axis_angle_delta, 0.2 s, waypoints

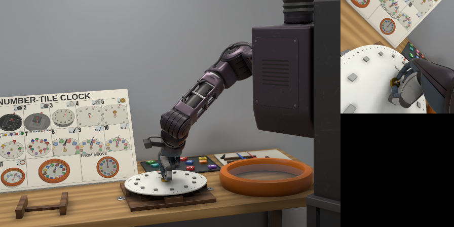R 501 -5 821, -1 0 -100, 88 -48 -1, 10, tips 14 23 90, 15 54 91, 6 37 59, -8 34 52, -18 33 47. Base. Camera -662 994 1276, 74 -65 -17, -67 -74 -4

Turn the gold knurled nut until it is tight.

position: -0.1 0.1 -0.2; rotation: -0.01 0.00 -1.00 27.1; gripper: 0.0; thumb: 0.0 0.4 -0.1; index: 0.0 -0.5 -0.1; middle: 0.0 0.0 0.0; ring: 0.0 0.1 -0.1; little: 0.0 0.0 -0.1
